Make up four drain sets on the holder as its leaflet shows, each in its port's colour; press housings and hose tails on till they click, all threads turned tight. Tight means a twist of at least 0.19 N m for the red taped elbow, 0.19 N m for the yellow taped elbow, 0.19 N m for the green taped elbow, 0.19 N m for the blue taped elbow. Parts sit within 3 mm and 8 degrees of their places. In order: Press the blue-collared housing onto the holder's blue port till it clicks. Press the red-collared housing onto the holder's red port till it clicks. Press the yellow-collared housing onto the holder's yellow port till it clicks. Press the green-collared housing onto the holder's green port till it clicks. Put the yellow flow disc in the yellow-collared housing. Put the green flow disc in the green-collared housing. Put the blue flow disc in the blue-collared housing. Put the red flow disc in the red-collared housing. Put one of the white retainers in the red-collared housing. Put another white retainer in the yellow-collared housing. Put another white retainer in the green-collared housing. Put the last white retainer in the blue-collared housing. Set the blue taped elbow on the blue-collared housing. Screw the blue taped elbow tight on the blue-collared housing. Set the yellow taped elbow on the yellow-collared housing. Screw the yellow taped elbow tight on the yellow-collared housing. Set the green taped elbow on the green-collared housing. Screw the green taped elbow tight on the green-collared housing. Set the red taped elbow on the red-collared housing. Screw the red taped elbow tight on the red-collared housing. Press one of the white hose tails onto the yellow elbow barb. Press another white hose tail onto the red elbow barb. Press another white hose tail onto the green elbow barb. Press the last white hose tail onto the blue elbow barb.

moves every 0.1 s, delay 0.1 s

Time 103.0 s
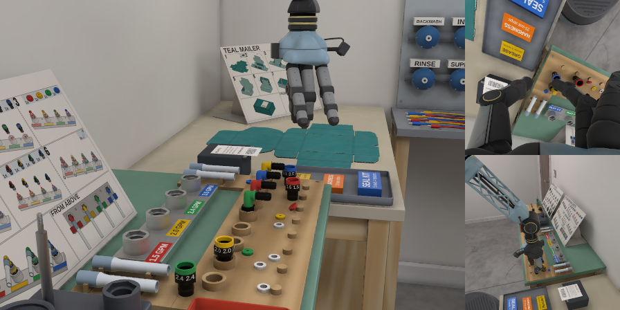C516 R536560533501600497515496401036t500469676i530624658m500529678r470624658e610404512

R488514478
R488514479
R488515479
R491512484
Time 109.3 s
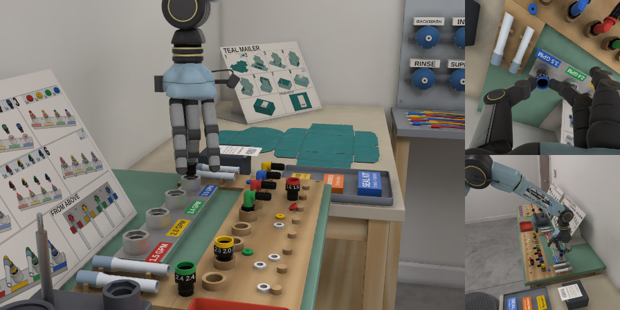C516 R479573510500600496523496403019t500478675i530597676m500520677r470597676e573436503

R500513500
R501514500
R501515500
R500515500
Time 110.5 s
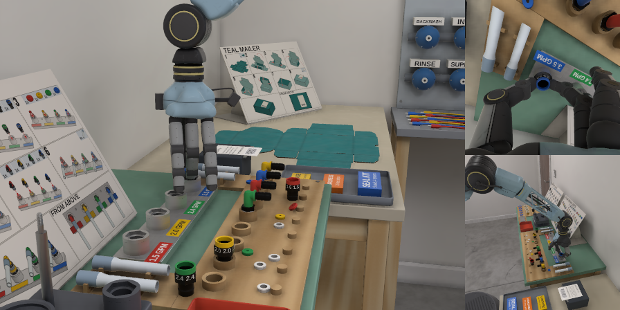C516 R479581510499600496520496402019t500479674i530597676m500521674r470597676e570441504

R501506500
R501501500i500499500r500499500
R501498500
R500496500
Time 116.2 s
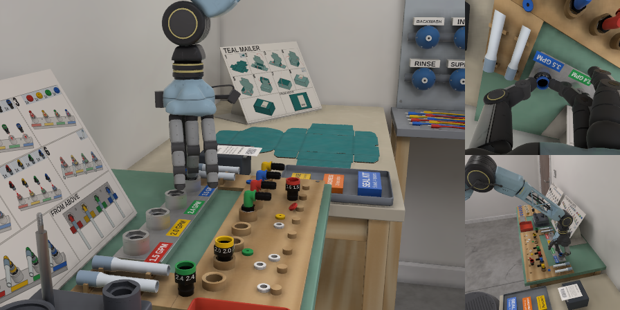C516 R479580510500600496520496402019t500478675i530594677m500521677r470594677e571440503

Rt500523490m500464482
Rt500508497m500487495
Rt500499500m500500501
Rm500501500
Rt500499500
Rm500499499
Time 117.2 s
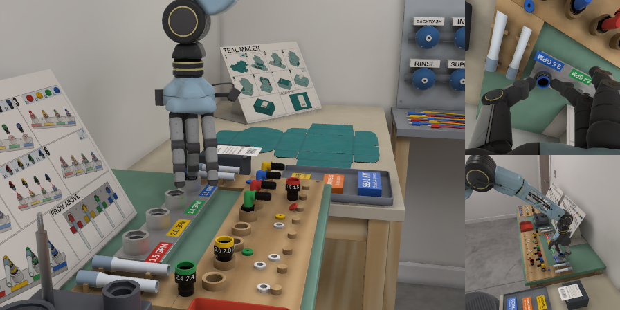C516 R479579511500600496520496402030t500473675i530599674m500526677r470599674e571439503

R500499499t500497501i500516489m500502501r500516489
R500492499i500514489r500514489
R503484499i500510492r500510492
R514480497
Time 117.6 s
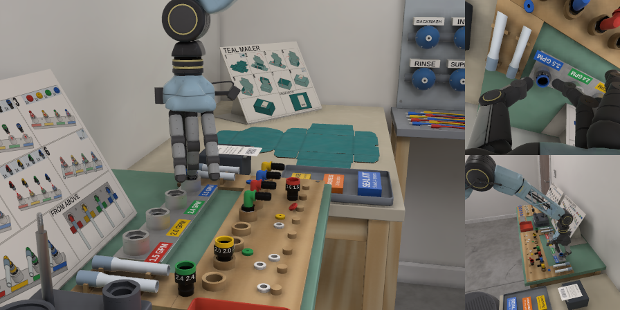C516 R479577510500600496520496402037t500469676i530619661m500529678r470619661e571439503

R529483494500499500500i500503497r500503497
R544489490500498500500i500502499r500502499
R554495488500498500500
R558499486500498499500
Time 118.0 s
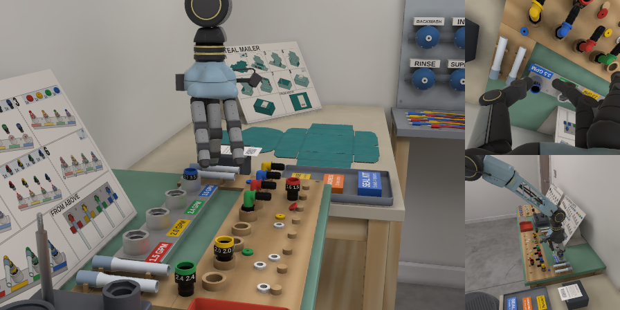C516 R492572508499600497521497402037t500469676i530625656m500529678r470625656e578428503

R558500486499498499500
R557500487499497499500
R554500488
R546502489500498499500
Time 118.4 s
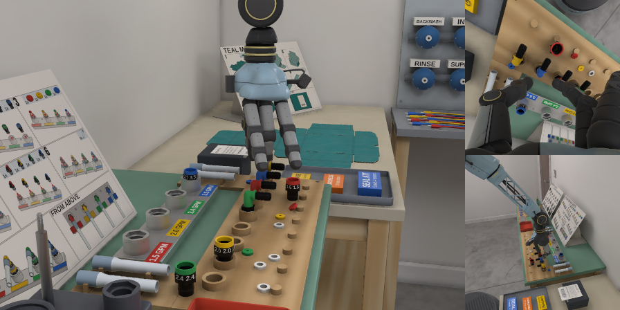C516 R516572503499600496525497403037t500469676i530624658m500529678r470624658e589415501

R536503491
R523504495
R512504498
R505504499
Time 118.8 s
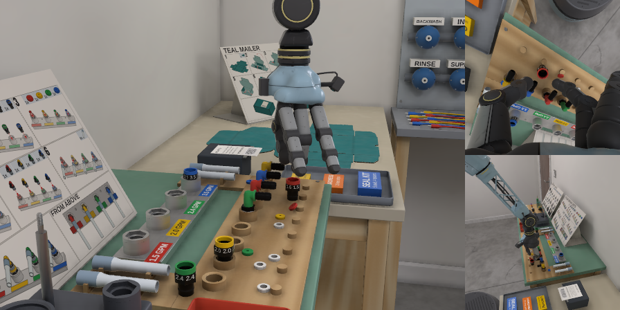C516 R529573499500600497526497403037t500469676i530624658m500529678r470624658e595408500

hold
hold
hold
hold
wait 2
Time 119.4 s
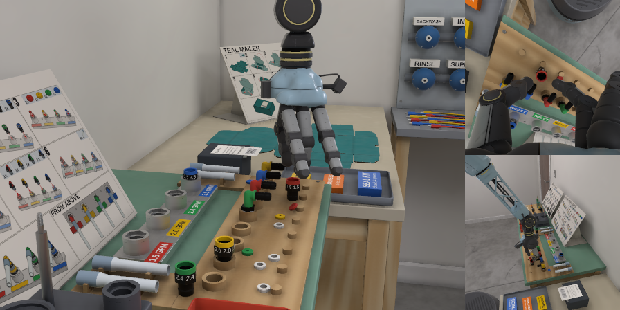C516 R530573499500600496526496403037t500469676i530624658m500529678r470624658e595409500

R500501500
hold
R500501499
hold
hold
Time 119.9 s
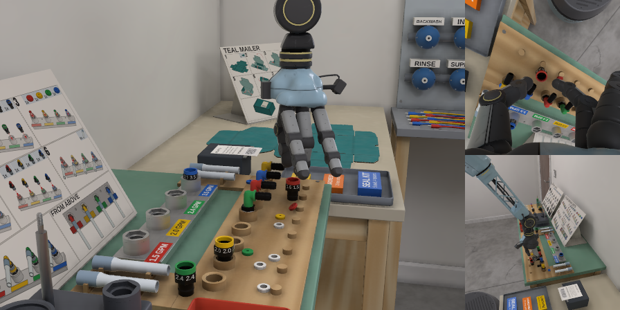C516 R530574499500600496526496403037t500469676i530624658m500529678r470624658e595409500

R500506500499499500500
R500512500
R500517500499499499500
R500516500
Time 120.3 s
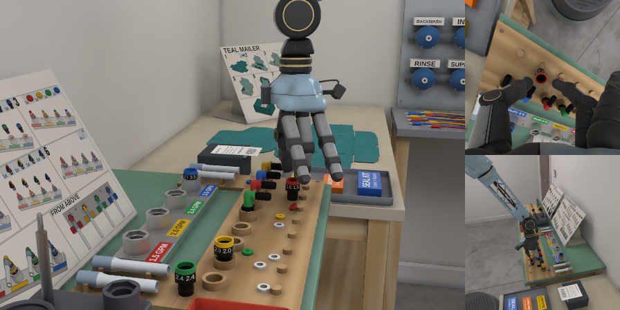C516 R530577499501600495527495404037t500469676i530624658m500529678r470624658e594411501

R501512500
R501507500
R500503500
hold
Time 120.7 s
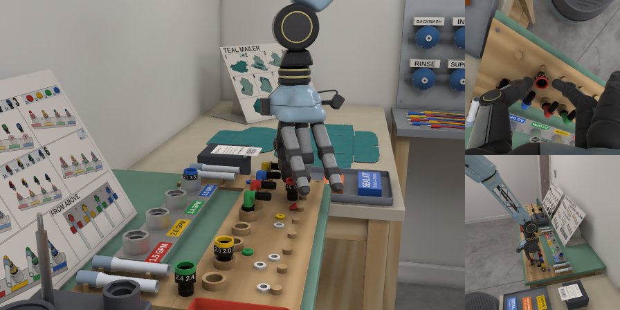C516 R530582499501600495527495404037t500469676i530624658m500529678r470624658e591414502

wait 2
Rt500502500m500498500
Rt500505500m500495500
Rt500505500m500495500
Rt500505500m500495500
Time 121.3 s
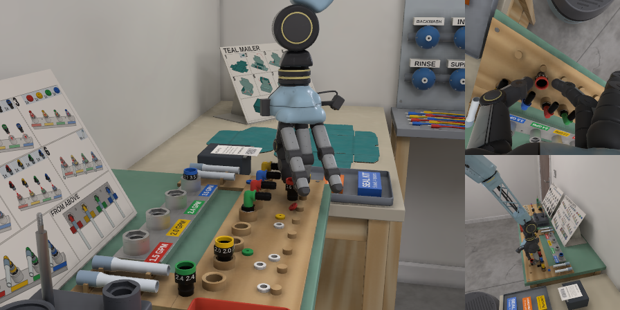C516 R530582499501600495527495404033t500471676i530624658m500527678r470624658e591414502

Rt500505500m500495500
Rt500505500m500495500
Rt500501500m500499500
Rt500511496i500499501m500481493r500499501
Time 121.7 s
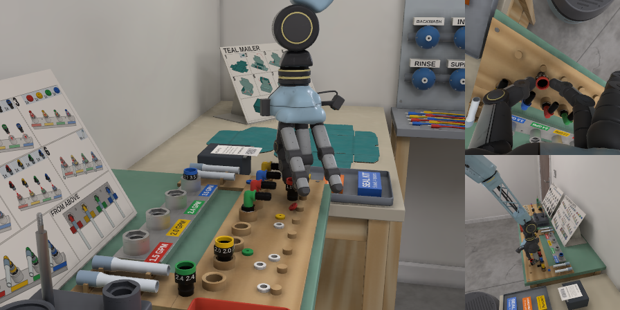C516 R530582499501600495527495404024t500476676i530624658m500523679r470624658e591414502

Rt500523490i500495504m500464482r500495504
Rt500532484i500491507m500454473r500491507
R500498500i500492507r500492507
R500492500t500532484i500492506m500455474r500492506
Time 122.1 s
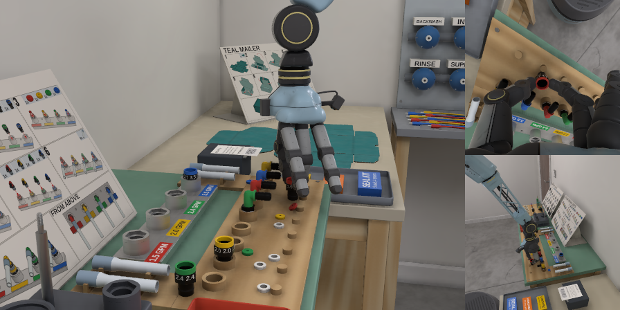C516 R530582499501600495527495404019t500477675i530619662m500520677r470619662e591414502

R500483499t500531485i500492506r500492506
R499471499i500492505r500492505
R496465496i500492505r500492505
R483469485
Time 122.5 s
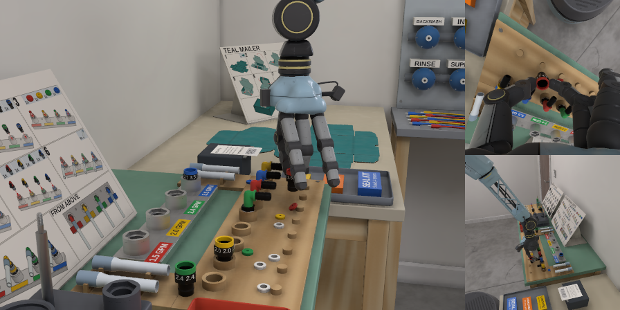C516 R529575499501600495527495404019t500478675i530609669m500520677r470609669e594410501

R468479471500501500500i500494504r500494504e491496479
R457489463e479506476
R456496461e474512477
R456499462500501500500i500500499r500500499
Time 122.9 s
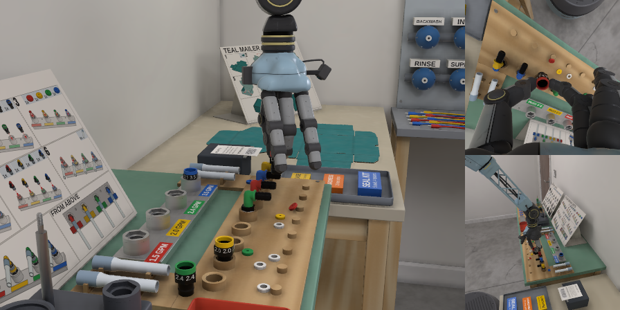C516 R519566489501600495526495404019t500478675i530602673m500520677r470602673e593408494

R456500462
R456500461i500500499r500500499
R457500461i500496502r500496502
R456500462500501501500i500494503r500494503
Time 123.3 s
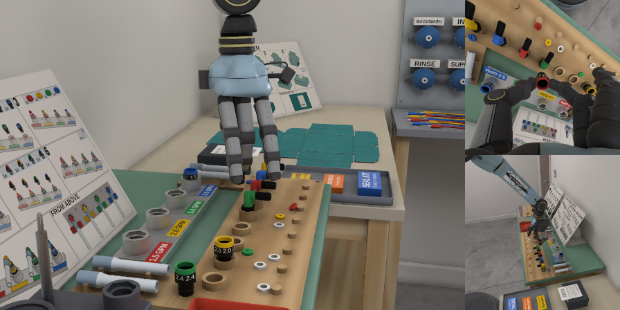C516 R501565473501600495525495403019t500478675i530601673m500520677r470601673e582414486

R455500462
R456500461500501500500
R457500461
R458502463500501501500
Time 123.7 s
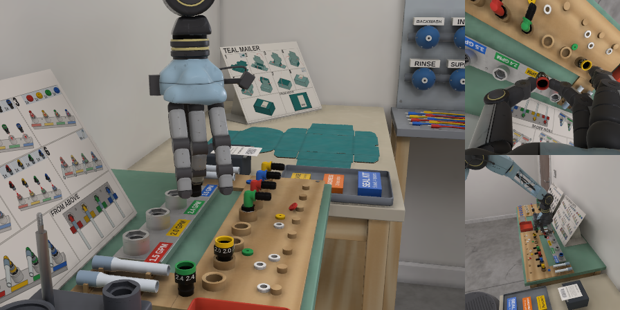C516 R483565458502600495524495403019t500478675i530596676m500520677r470596676e571424477

R460505466
R468510472
R477514480
R487514489
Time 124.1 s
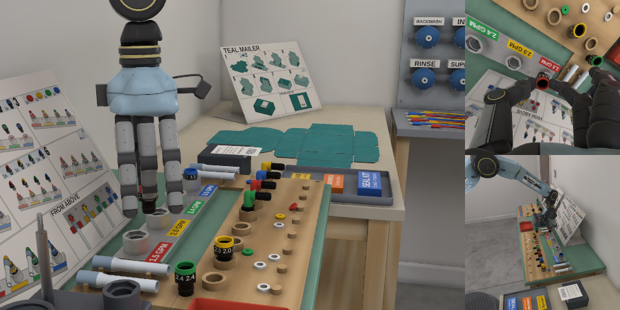C516 R466568442502600495523495403019t500478675i530596676m500520677r470596676e560438466

R495510496
R499505499
hold
hold
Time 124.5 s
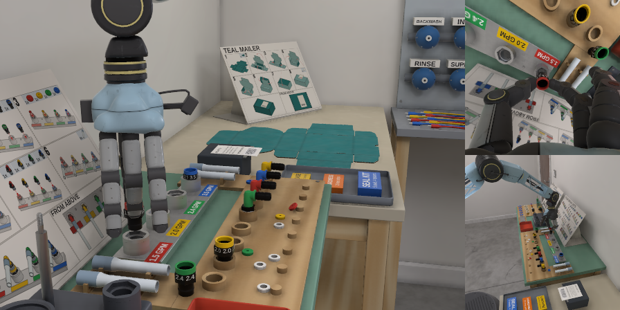C516 R464572440501600495523495403019t500478675i530596676m500520677r470596676e559440465

hold
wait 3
R500502500500503500500
R500504500500505500500
R501506500500507500500
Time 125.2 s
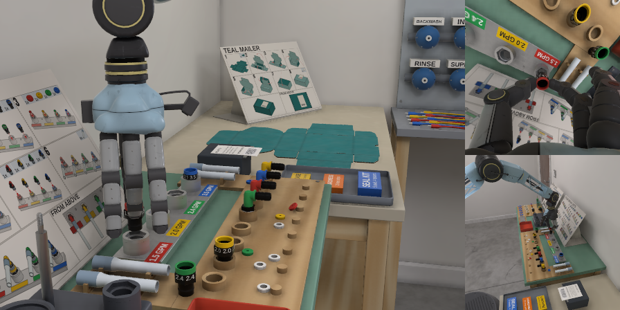C516 R464572440501600495522495403019t500478675i530596676m500520677r470596676e559440465

R501507501500508500500
R500509501500506500500
R500512500
R500513500
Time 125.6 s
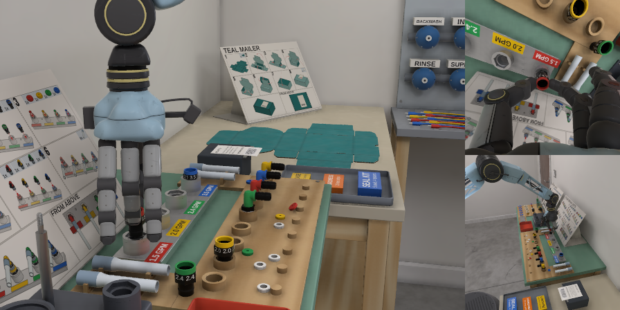C516 R464576441500600495512495401019t500478675i530596676m500520677r470596676e558442464

R500513500
R500512500
R500513500
R500513500
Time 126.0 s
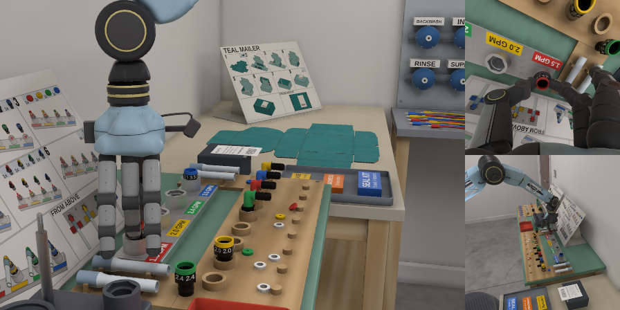C516 R464580440500600495512495401019t500478675i530596676m500520677r470596676e557445464

R501517500
R501521500500500500500
R501524500
R501524500
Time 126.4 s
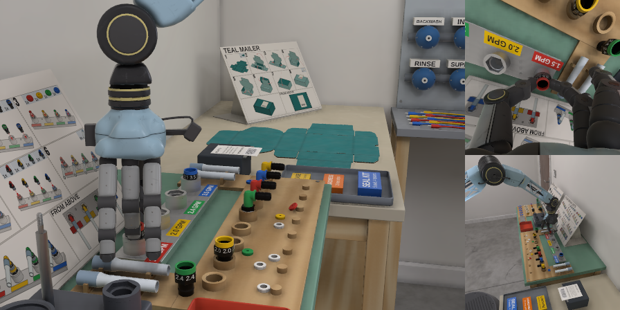C516 R464581440499600495512495401019t500478674i530596676m500520676r470596676e556445464

hold
R501518500
R501513500
R501507500
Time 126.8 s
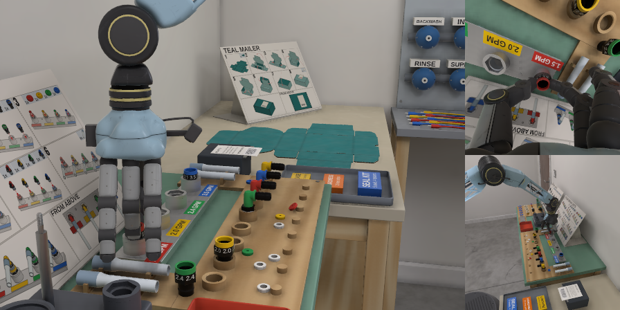C516 R464581441499600494512494401019t500479674i530596676m500521675r470596676e556445465

R501502500
R501499500
R500497499
R500497499
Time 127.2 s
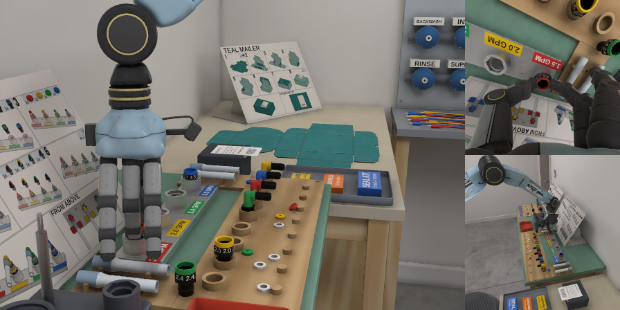C516 R464581441500600495512495401019t500479674i530596676m500521676r470596676e557444465

R500497500
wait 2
Rt500516494m500475490
Rt500500499m500499500
Rt500499500m500501500
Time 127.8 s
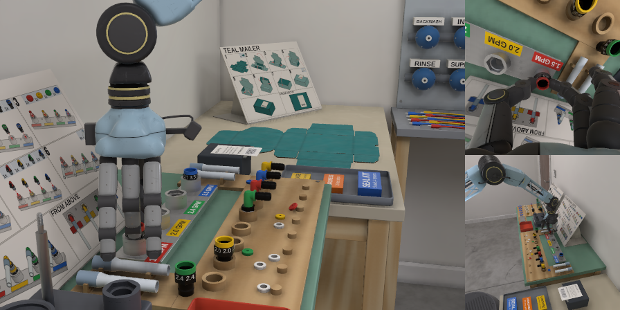C516 R464581440500600495512495401020t500478675i530596676m500521677r470596676e557444464

hold
Rt500500499m500500499
hold
Rt500495500i500502499m500503500r500502499
Rt500493500i500515492m500505500r500515492
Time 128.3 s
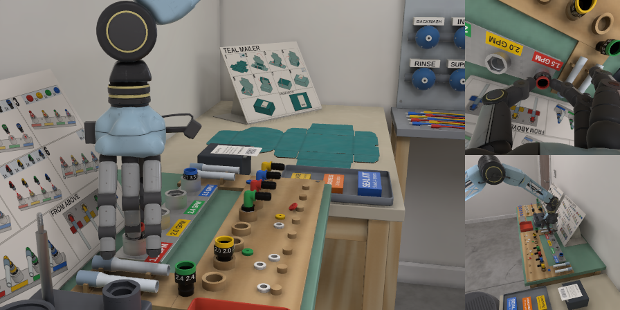C516 R464580441500600495512495401025t500475675i530596676m500524677r470596676e557444464

Rt500494501i500519489m500506500r500519489
Ri500521486m500503501r500521486
R500496500i500514490r500514490
R500489500i500510492r500510492
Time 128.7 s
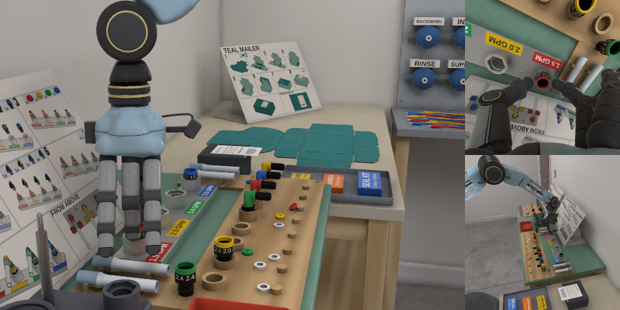C516 R464580441500600495512495401036t500469675i530616664m500529678r470616664e557444464

R507485498500499500500i500506495r500506495
R520486494500497500500
R534491489500495500500i500503497r500503497
R545495486500493500500
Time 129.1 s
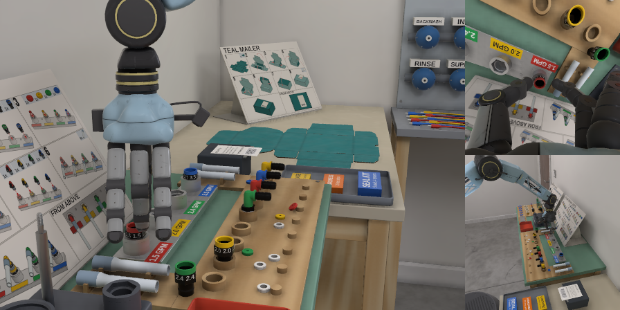C516 R469575439500600495515495401036t500469676i530623659m500529678r470623659e560439465

R550498485500492499500
R550499486500492499500i500504497r500504497
R543500488500493499500
R535500490500495499500i500502498r500502498
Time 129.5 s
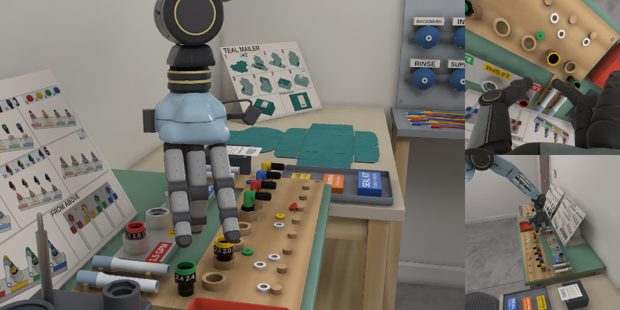C516 R489574433500600495525495403036t500469676i530623658m500529678r470623658e567426464

R524500493500496499500
R515500495
R508500497500499499500
hold
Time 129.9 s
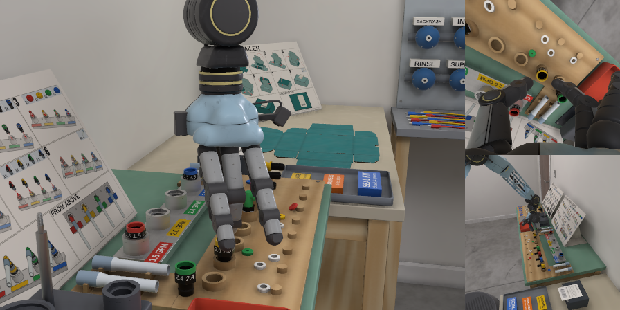C516 R498574431501600495530495405036t500469676i530625657m500529678r470625657e571420463

R500500500
hold
hold
hold
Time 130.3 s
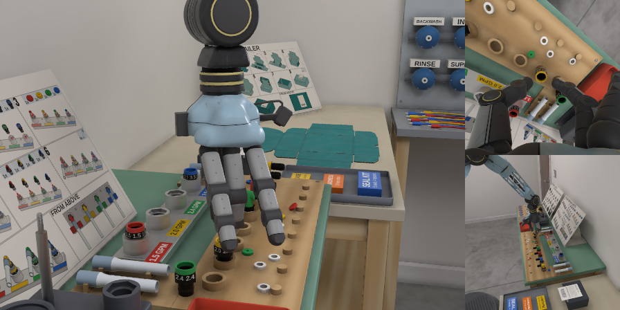C516 R498574431501600495530495405036t500469676i530624657m500529678r470625657e571420463

R500506500
R500512501500499500500
R500517501
R500515500
R500511500
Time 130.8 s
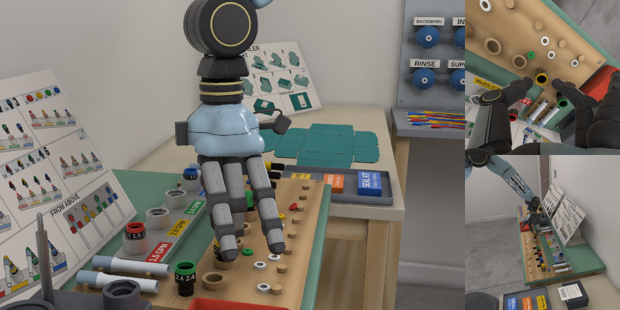C516 R498578431502600495531495405036t500469676i530624657m500529678r470625657e569423463

R500507500
hold
hold
hold
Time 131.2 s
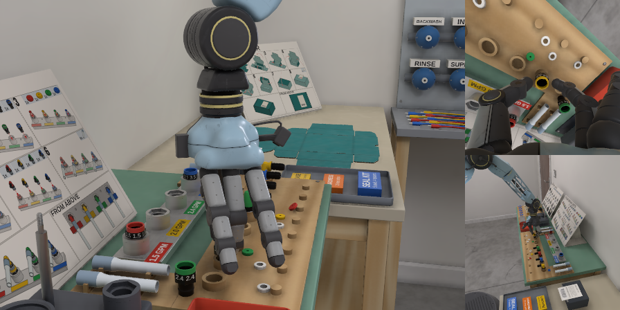C516 R498582431501600495531495405036t500469676i530624657m500529678r470625657e568425463

R500500500t500501501m500498500
Rt500504501m500494500
Rt500505500
Rt500506500m500494500
Rt500506500m500494500
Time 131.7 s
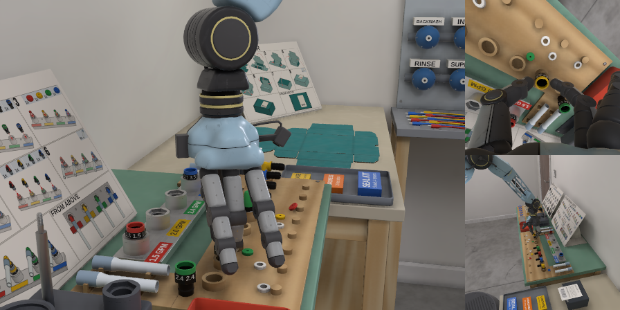C516 R498582431501600495531495405029t500472676i530624657m500525678r470625657e568425463

Rt500506500m500494500
Rt500506498i500499501m500490497r500499501
Rt500517493i500494505m500472487r500494505
Rt500528486i500493506m500457475r500493506
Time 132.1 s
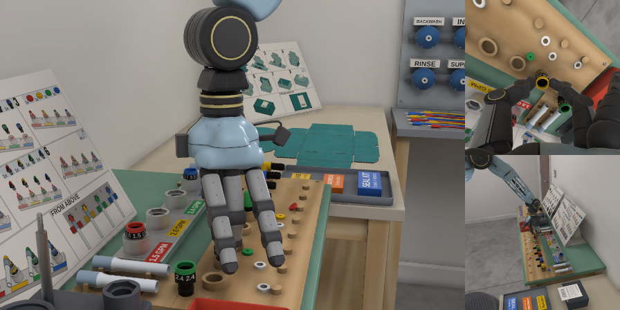C516 R498581431501600495531495405023t500475677i530624657m500522679r470624657e568425463

Rt500531484i500492506m500453471r500492506
R500498500t500532484i500492506m500453472r500492506
R500492500t500531485i500492506r500492506
R499484501i500492505r500492505
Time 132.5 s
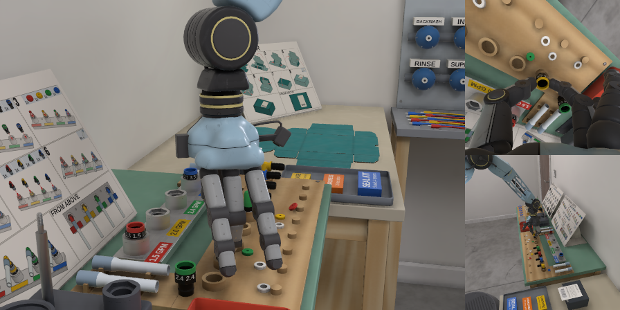C516 R498581431501600495531495405019t500478675i530615664m500520678r470616664e568425463

R497476504500497500500i500492505r500492505
R493473509500492500500i500492505r500492505
R485479519500483500500i500492505r500492505
R477489527500475500500i500492505r500492505
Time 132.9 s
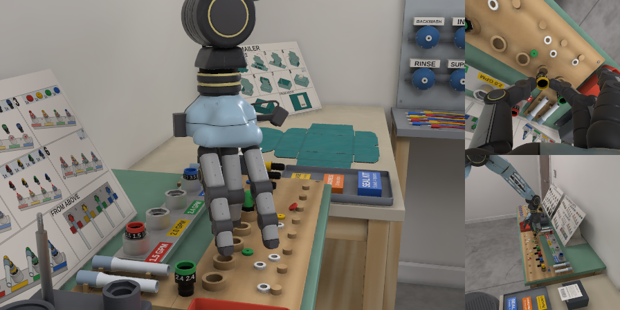C516 R497573432501600496535496407019t500478675i530606671m500520678r470606671e571421465

R471496534500470500500
R469499536500468500500
R469500537500468500500
R470501536500468500500
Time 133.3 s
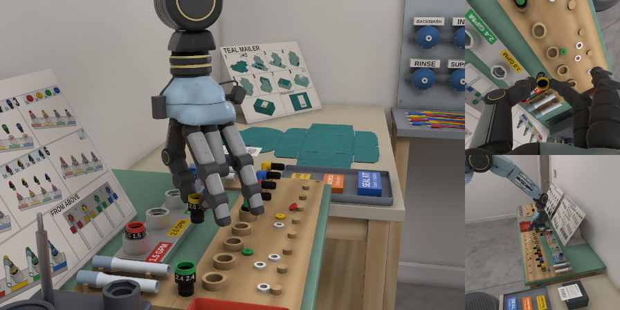C516 R486570445503600497569496428019t500478675i530598675m500520678r470598675e569427477

R472501533500471500500
R476501529500474501500
R480502522500479501500
R485504518500484501500
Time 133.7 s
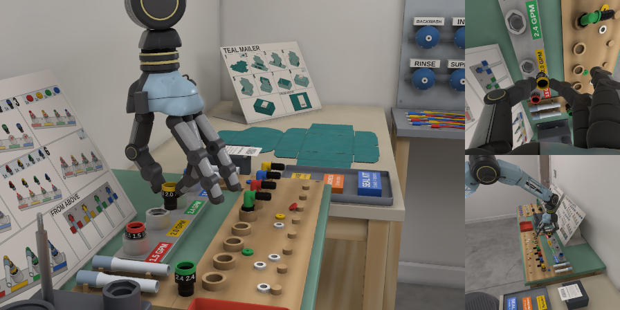C516 R474570458505600498592495462019t500478675i530598676m500520678r470598676e565438487

R490504510500490500500
R495504506500495501500
R498502502500498501500
hold
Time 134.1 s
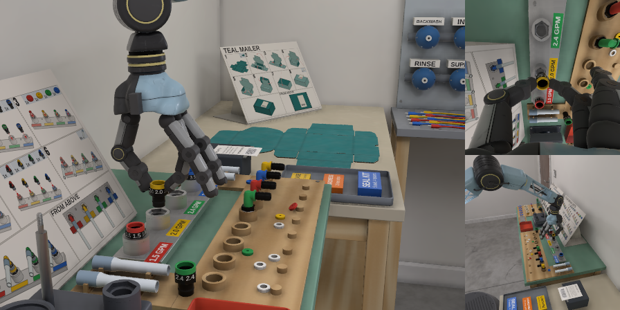C516 R470572463505600498597495478019t500478675i530598676m500520678r470598676e563443490

hold
hold
hold
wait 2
R500501500500498499500
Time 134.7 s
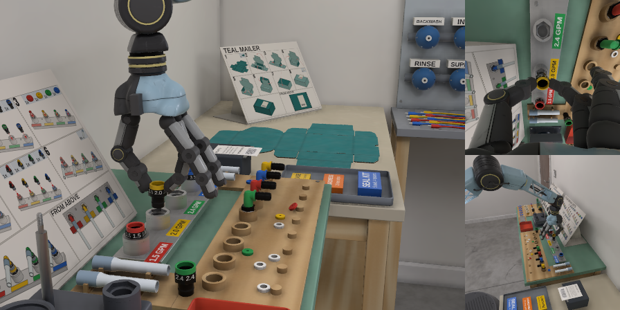C516 R470572464504600499598496478019t500478675i530598676m500520678r470598676e563443490

R500503500500495499500
R499506499500492498500
R498507499500492498500
R498509499500494499500
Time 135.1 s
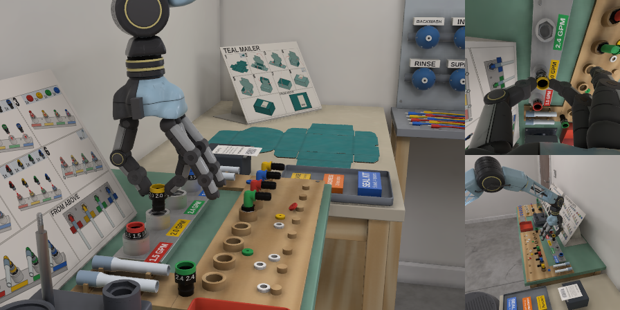C516 R469573464506600499599494486019t500478675i530598676m500520678r470598676e562445490

R500511500500496499500
R500512500
R500513500500500500500
R500513500
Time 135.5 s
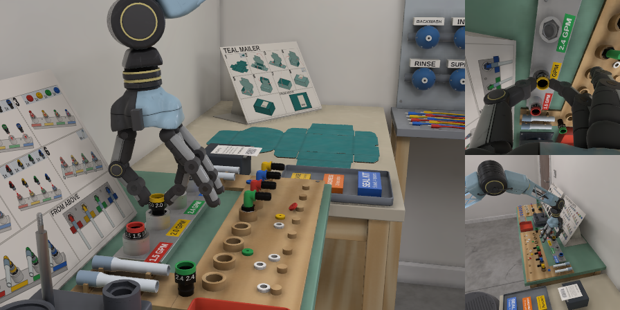C516 R469578464508600499599492491019t500478675i530598676m500520678r470598676e560449490

R501513500
R500513500
R500517500
R501520500
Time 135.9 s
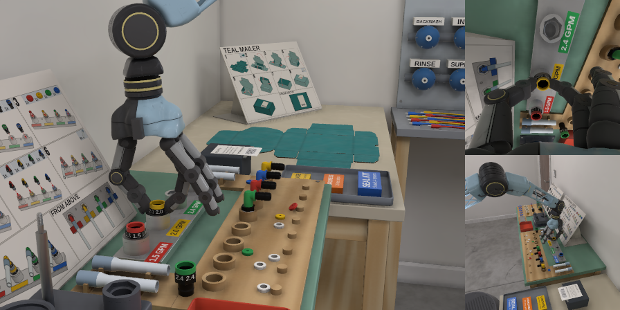C516 R469581464507600499599493490019t500479674i530598676m500521678r470598676e559451490

R501522500
R502522500
R502521500
R502516500
